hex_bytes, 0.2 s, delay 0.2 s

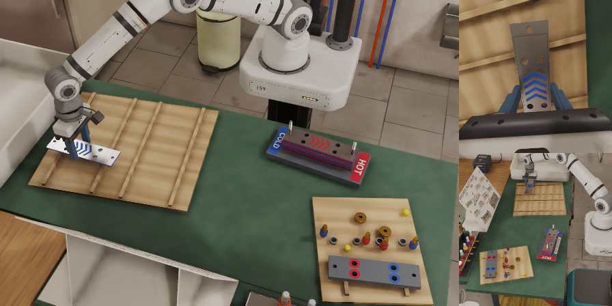R -409 1100 1036, -1 100 -1, -34 -1 -94, 54. Base. Camera 1156, 0 74 68, 100 0 0

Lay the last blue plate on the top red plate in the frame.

A5567C6AE80B803B6EA29800800800
